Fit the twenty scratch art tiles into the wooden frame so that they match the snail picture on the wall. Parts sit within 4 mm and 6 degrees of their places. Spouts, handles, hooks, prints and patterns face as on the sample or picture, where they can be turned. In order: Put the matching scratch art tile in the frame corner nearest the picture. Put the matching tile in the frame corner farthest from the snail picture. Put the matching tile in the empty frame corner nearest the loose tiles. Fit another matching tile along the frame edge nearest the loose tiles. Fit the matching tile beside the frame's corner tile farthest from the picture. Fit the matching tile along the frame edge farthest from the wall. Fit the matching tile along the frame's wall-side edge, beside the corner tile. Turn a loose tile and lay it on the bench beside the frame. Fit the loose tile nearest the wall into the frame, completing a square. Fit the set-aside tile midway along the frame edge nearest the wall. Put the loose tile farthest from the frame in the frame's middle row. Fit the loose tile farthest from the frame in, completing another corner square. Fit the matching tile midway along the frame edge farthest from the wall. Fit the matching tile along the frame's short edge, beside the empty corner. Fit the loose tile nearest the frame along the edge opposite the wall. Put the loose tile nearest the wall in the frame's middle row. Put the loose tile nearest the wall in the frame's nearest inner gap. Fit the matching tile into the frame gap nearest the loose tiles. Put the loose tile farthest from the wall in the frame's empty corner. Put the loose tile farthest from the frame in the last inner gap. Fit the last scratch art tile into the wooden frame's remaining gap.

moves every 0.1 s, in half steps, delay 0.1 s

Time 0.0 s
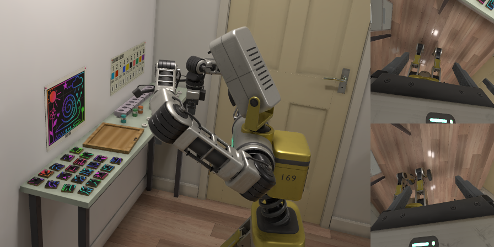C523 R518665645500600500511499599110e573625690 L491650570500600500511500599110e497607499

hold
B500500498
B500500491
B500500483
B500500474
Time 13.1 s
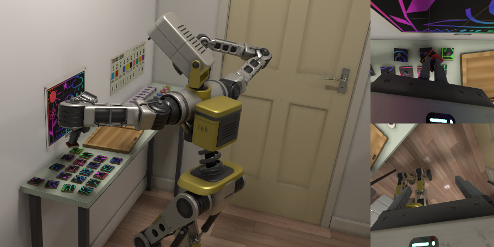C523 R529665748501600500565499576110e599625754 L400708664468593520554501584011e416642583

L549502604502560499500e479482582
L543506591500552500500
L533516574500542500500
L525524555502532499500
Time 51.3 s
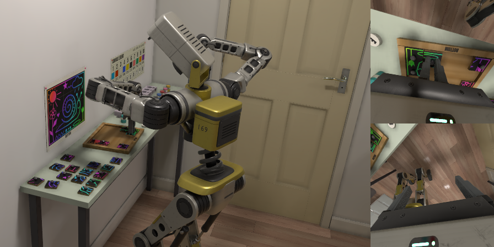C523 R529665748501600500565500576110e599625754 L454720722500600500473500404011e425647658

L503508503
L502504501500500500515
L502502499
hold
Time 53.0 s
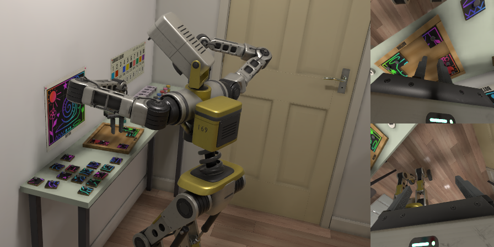C523 R529665748500600500565500576110e599625754 L438710695500600501412500452026e412640628

L439500395500588500500
L438502394500588500500
L438500394498588501500e520504381
L436500394498588501500
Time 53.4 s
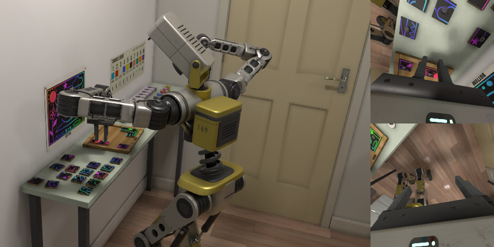C523 R529665748500600500565500576110e599625754 L424710671500600501401500516026e411643601

L439500397498588501500
L443502404498580501500
L451506417498570501500
L461516435500556500500
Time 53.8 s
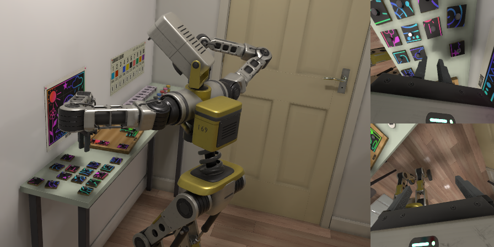C523 R529665748500600500565500576110e599625754 L411710649500600500430500571026e419645578

L470526451500542500500
L480532469498528501500
L488532483498516501500
L496526493
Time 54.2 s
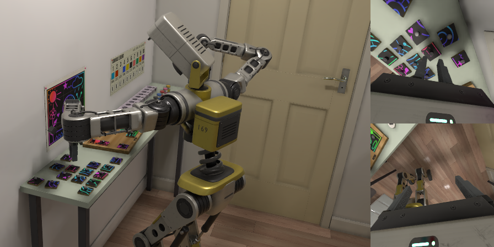C523 R529665748500600500565500576110e599625754 L404715637500600500457500590026e424648569

L499518498500502500500
hold
hold
hold
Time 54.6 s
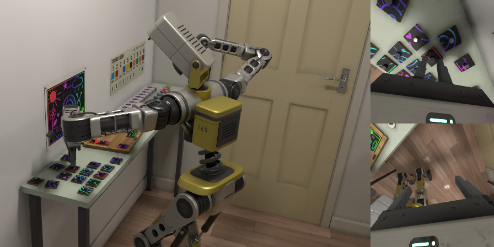C523 R529665748501600500565500576110e599625754 L404719636500600500460500592026e424649569

L501514502
L501526502
L500522500
L500508500500500500474
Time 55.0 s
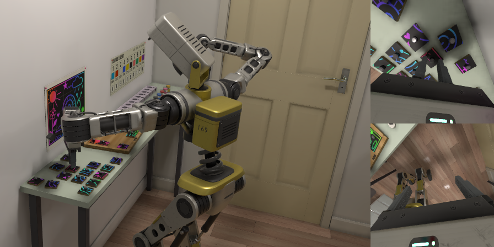C523 R529665748501600500565499576110e599625754 L404722637500600500460500592026e423649570

hold
hold
hold
L499498498
L499482498
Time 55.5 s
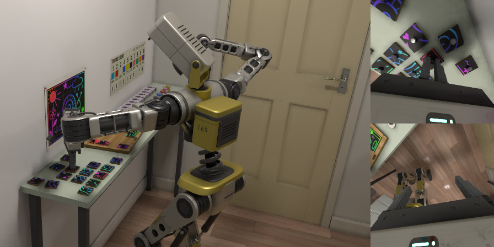C523 R529665748501600500565499576110e599625754 L404723637500600500460500592011e423650570

L500460500
L502444506
L504442511
L506452527e489484518
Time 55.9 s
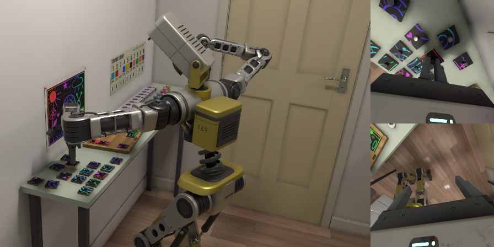C523 R529665748501600500565499576110e599625754 L404716637500600500460500592011e424649569

L508468548e476478537
L510482568500498500500
L516492585
L518498599500498500500
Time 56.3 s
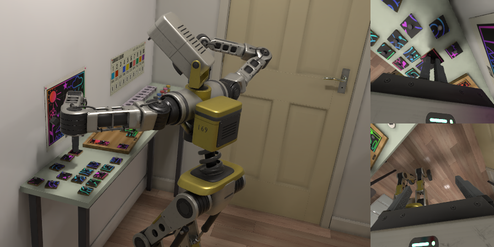C523 R529665748501600500565499576110e599625754 L406708647500600500460500592011e419645576

L521500611502498499500
L521500615502496499500
L520500613e480486613
L522500612501498502500
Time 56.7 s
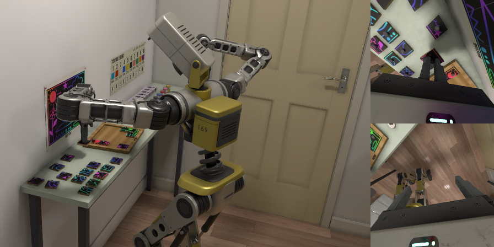C523 R529665748501600500565499576110e599625754 L410707670500600500458501591011e411642599

L521500611501498502500
L519502603
L515506590502498499500
L513518569
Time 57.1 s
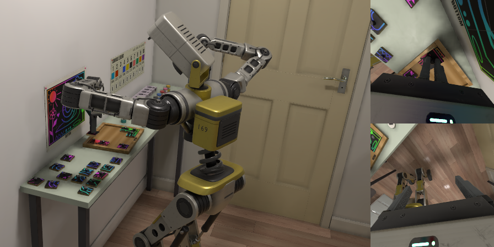C523 R529665748501600500565499576110e599625754 L415708694500600499456501590011e411641623

L510528551
L506534534
L502534520
L500528508
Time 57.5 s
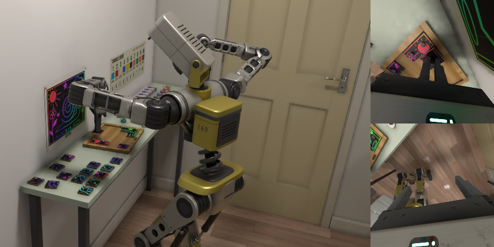C523 R529665748501600500565499576110e599625754 L417713706500600500456500590011e413644635

L501518502
hold
hold
hold
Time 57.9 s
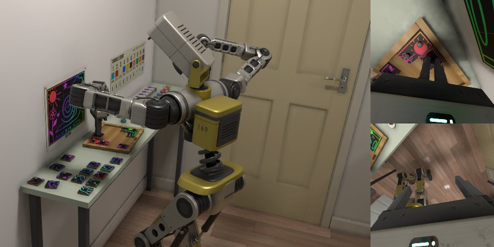C523 R529665748501600500565499576110e599625754 L417717707500600500456500590011e414647637

L499502498500494500500
L498506499500490500500
L498510501500492500500
L500512500
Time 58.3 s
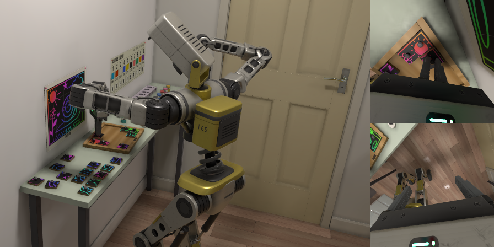C523 R529665748501600500565500576110e599625754 L417718707500600500452500588011e413647637

L499512498
L496510495
L495508497
L498506499500500500515
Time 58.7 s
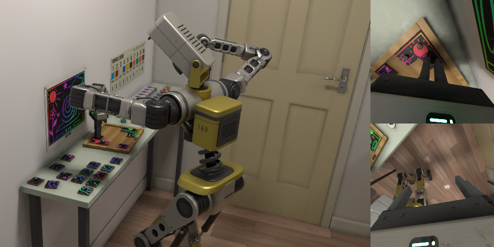C523 R529665748500600500565500576110e599625754 L416720707500600500451500587011e413648637

hold
hold
hold
L500496500
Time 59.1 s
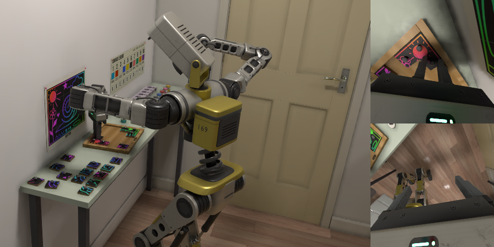C523 R529665748501600500565500576110e599625754 L416721706500600500451500587026e413649636

L500480500
L499462496
L493456485499502502500
L486460469497506505500
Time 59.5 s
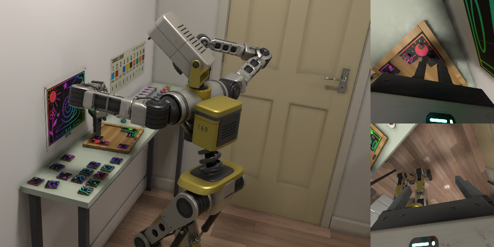C523 R529665748501600500565500576110e599625754 L416716706500600500451500587026e413647636

L476470451496508507500e491472459
L469482434495512510500
L462492417493514512500
L456498405493516512500
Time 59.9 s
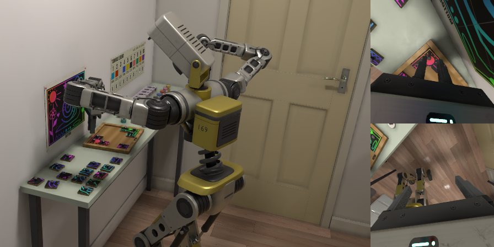C523 R529665748501600500565500576110e599625754 L410710694493600497458500591026e411641626

L453500401493516512500
L454502403494516514500
L458502412496514514500
L464506423495512512500e510498430
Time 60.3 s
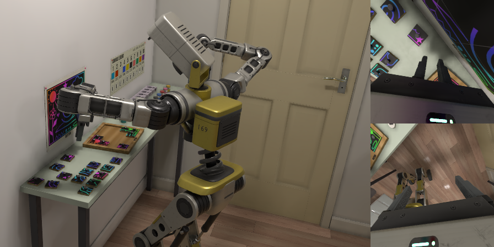C523 R529665748500600500565500576110e599625754 L400710673482598495469499595026e410640607

L470514438497510509500
L480524454496508507500
L487530471
L491532484499502502500
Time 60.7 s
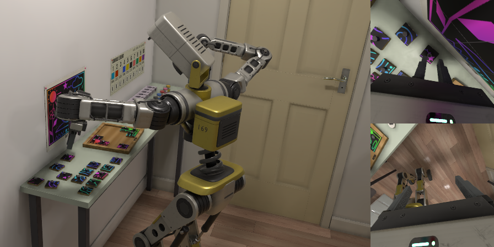C523 R529665748500600500565500576110e599625754 L395714660475597494476500597026e412641594

L496526493
L499516498
hold
hold
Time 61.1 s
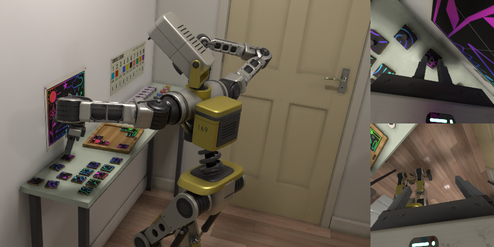C523 R529665748500600500565500576110e599625754 L394719659475597494477500597026e412644593

L500500500
hold
L500502500
L500514500
L500524500
L500520500
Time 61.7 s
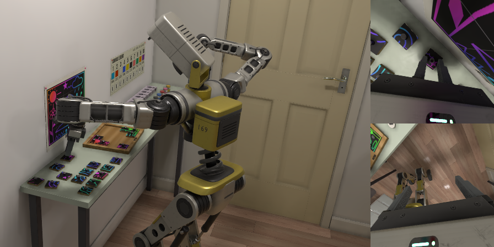C523 R529665748501600500565499576110e599625754 L394721659475597494477500597026e412644594

L500510500500500500474
hold
hold
hold
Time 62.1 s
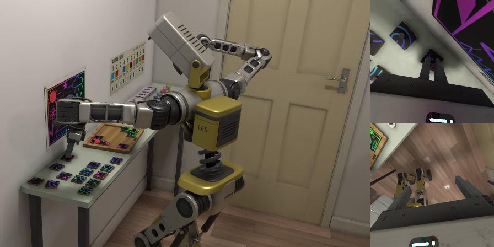C523 R529665748501600500565499576110e599625754 L394723659475597494477500597011e412645594

L500496500
L500480500
L500462500
L502448501500504500500
L507442502500508500500
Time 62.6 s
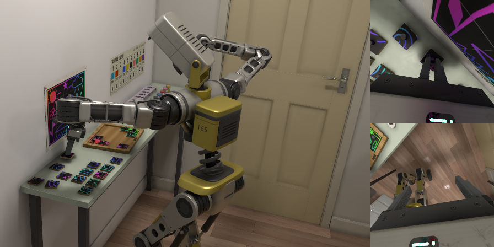C523 R529665748501600500565500576110e599625754 L394719659475597494477500597011e412644593

L518454505500520500500
L528470508500534500500
L540484513500552500500e506490486
L551492516500566500500
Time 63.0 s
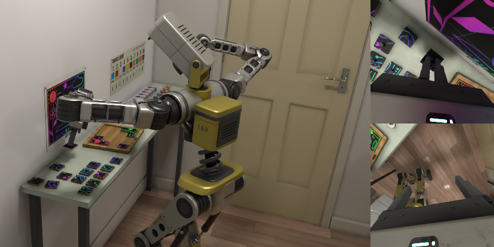C523 R529665748501600500565500576110e599625754 L398708660474597500497500600011e414640589

L560496517500576500500
L567500519500584500500
L569502521499586498500
L569502521498586499500e501498498
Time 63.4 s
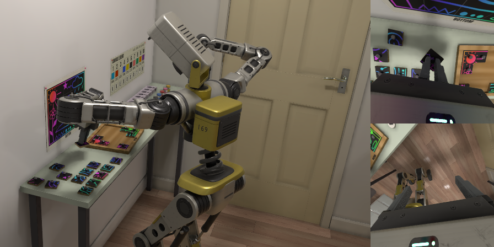C523 R529665748501600500565499576110e599625754 L410707664477596513547500588011e415641586

L562502519500578500500e501496498
L553506517500568500500e498498501
L543520512500556500500
L534532508500542500500
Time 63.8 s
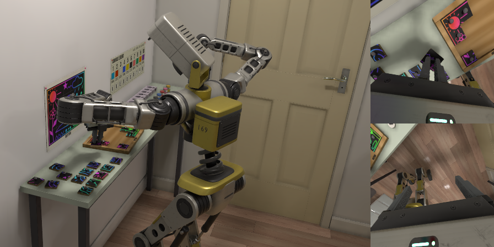C523 R529665748501600500565500576110e599625754 L424708668488597523588500548011e415641586

L521540506500528500500
L512540505500516500500
L505530503
L500520500
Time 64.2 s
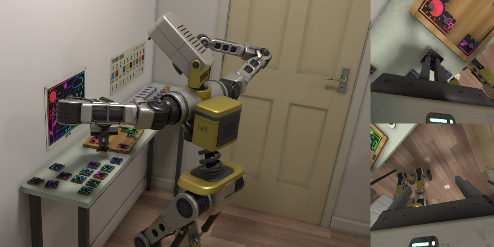C523 R529665748501600500565499576110e599625754 L429716669493597525597500525011e414644589

L500510500500500500500
hold
hold
L499508498
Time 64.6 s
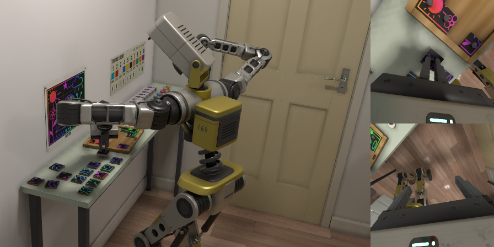C523 R529665748501600500565500576110e599625754 L429719669493597525597500525011e414645589

L498518499
L498518501
L500510500
L500506500
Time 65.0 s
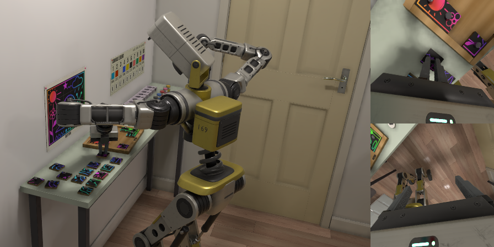C523 R529665748501600500565500576110e599625754 L429722669493597525597500525011e413646590

L500504500500500500515
hold
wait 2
L500498500
L500484500
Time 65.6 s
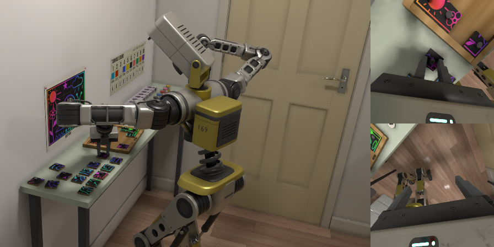C523 R529665748501600500565500576110e599625754 L429723669493597525597500525026e413646590

L500468500
L497456497500498500500
L493454490500496500500
L480462475502486499500
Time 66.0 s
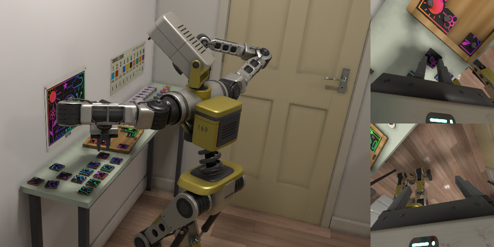C523 R529665748501600500565500576110e599625754 L429717669493597525597500526026e414644588

L465474461502478501500
L449486442502468501500
L436494428502458501500
L424498415505450503500
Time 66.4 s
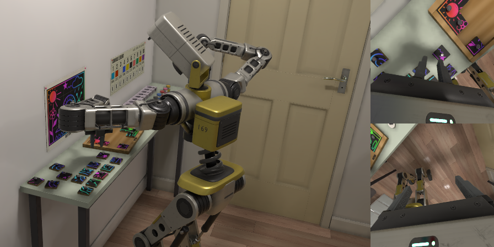C523 R529665748501600500565500576110e599625754 L422710660489596525591500541026e420645576

L417500406506446505500
L415502401504444505500
L415500401501444504500
L416500402501444504500e549522462
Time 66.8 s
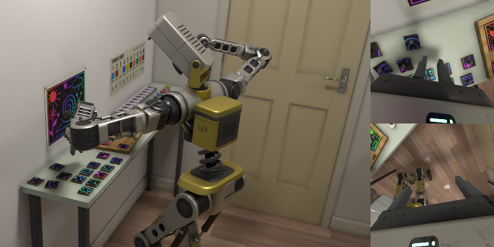C523 R529665748500600500565500576110e599625754 L404710640477595522568500573026e433651559

L416500404502446506500e539522471
L423502413502450506500e528516481
L435506424501456504500e517508488
L448514439501466504500
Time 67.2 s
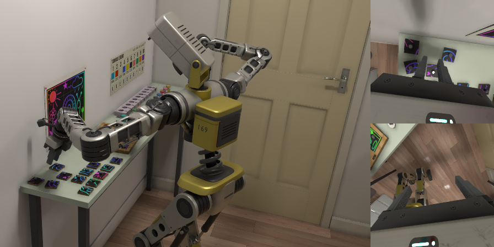C523 R529665748500600500565500576110e599625754 L386710620467594512534500594026e442655552

L461524454499474504500
L474530470499482502500
L485528484501490502500
L494524494
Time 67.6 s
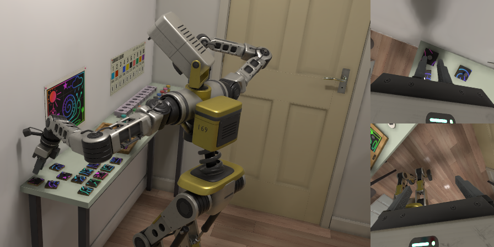C523 R529665748500600500565499576110e599625754 L377715609463593505513500599026e443655551

L498516499
hold
hold
hold
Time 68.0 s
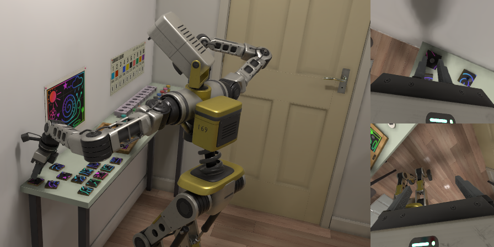C523 R529665748500600500565500576110e599625754 L376718608463593505511500599026e443655551

hold
L500514500
L500526500
L502522499
L500508500500500500474
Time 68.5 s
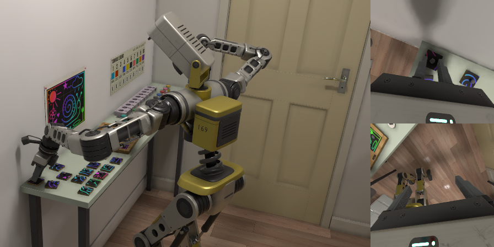C523 R529665748501600500565499576110e599625754 L376722608463593505512500599026e442654552

L500502500
hold
hold
L500498500
L500482500
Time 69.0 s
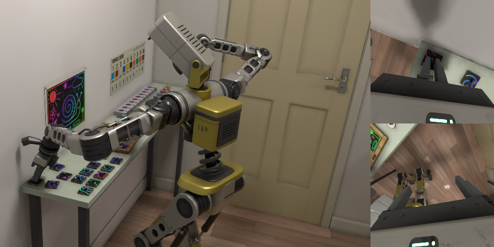C523 R529665748501600500565499576110e599625754 L376722608463593505512500599011e442654552

L500462500
L504448505
L506444513
L513454528498498501500
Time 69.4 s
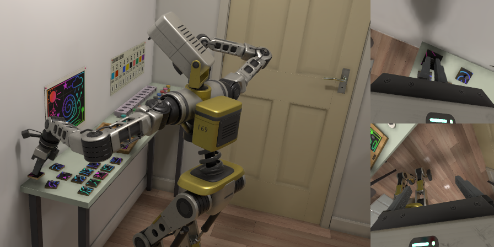C523 R529665748501600500565499576110e599625754 L377714609463593505512499599011e443654551

L525470547
L536484569500496500500
L545492585
L554498601500496500500
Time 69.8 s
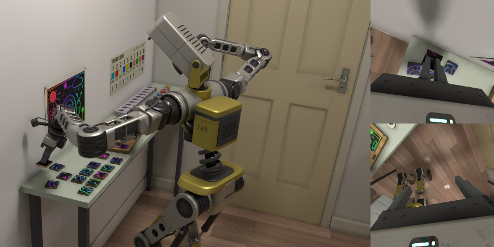C523 R529665748501600500565499576110e599625754 L383708621463593503509500600011e438653554

L559500611500496500500
L563500617500496500500e424462594
L563500617502494499500e427458610
L561500615502494499500e436462620
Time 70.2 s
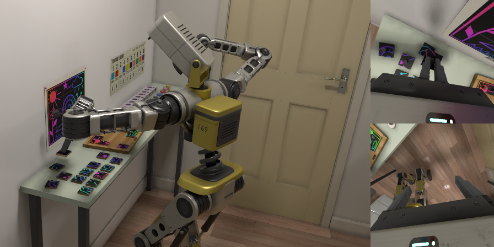C523 R529665748501600500565499576110e599625754 L396707645462592502506501600011e423646570

L562502615501494498500e448468631
L562500615
L561498615500496500500
L561498617500494500500
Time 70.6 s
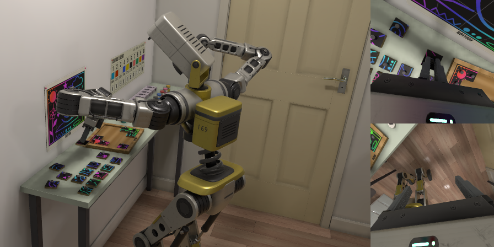C523 R529665748501600500565499576110e599625754 L409708670463593501502500600011e412639599

L562500615
L557504604502498499500e516496621
L548506590502496499500
L539514572
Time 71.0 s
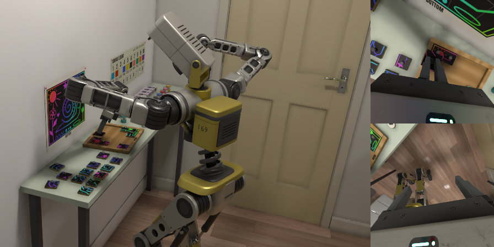C523 R529665748501600500565499576110e599625754 L422708694463593499498500600011e412638629

L529524554
L517532535
L510534520500498500500
L505526509
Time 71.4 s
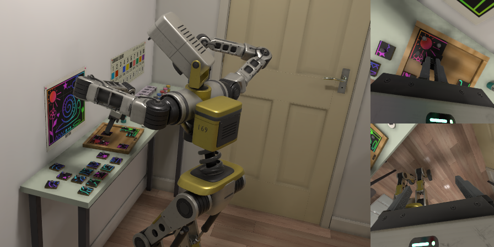C523 R529665748501600500565499576110e599625754 L428714704463593499497500600011e416641643

L501516504
hold
hold
L499500498
hold
